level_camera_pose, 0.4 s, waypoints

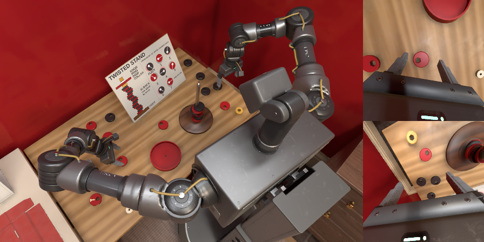R 234 1023 859, 0 100 0, -82 0 -57, 110. L -306 1133 482, 39 91 12, 29 0 -96, 76. Base. Camera 1210, -1 86 51, 100 1 0
R558756465500600500418500443110 L424783370539591512529500404076 B500500500

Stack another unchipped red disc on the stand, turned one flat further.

L423798371539591512529500404076
